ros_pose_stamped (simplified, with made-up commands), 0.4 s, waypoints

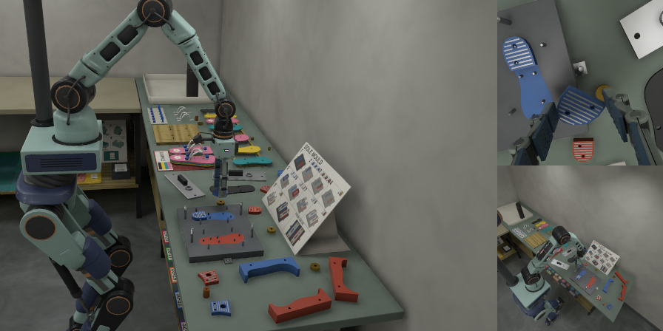R 479 -92 828, 0 -1 -100, -4 100 -1, 61. Base. Camera 169 -1477 1559, 25 87 -41, 97 -24 8
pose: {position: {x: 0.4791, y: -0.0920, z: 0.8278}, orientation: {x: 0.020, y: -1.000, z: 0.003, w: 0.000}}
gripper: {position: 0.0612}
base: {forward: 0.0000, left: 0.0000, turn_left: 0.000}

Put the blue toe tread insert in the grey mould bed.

pose: {position: {x: 0.4835, y: -0.1373, z: 0.8207}, orientation: {x: 0.238, y: -0.971, z: 0.002, w: 0.000}}
gripper: {position: 0.0516}
